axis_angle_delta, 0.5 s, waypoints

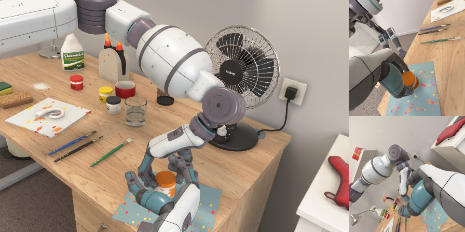R 649 149 173, -48 88 0, 88 48 2, 80, tips 21 8 153, 30 108 154, 6 108 154. L 680 246 68, 0 1 -100, 99 10 0, 46, tips 20 -22 153, 30 -89 155, 6 -87 154. Camera 637 -347 594, 8 86 -50, 100 -4 8

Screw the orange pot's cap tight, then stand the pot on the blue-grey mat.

right position: -0.1 0.0 -0.1; rotation: 0.41 0.51 0.76 0.1; gripper: 8.0; thumb: 0.0 0.0 0.0; index: 0.0 0.0 0.0; middle: 0.0 0.0 0.0
left position: 0.0 0.0 -0.6; rotation: -0.47 -0.87 0.16 0.4; gripper: 3.1; thumb: 0.7 -3.8 -1.1; index: -0.1 2.4 -0.7; middle: 0.1 1.2 -0.4
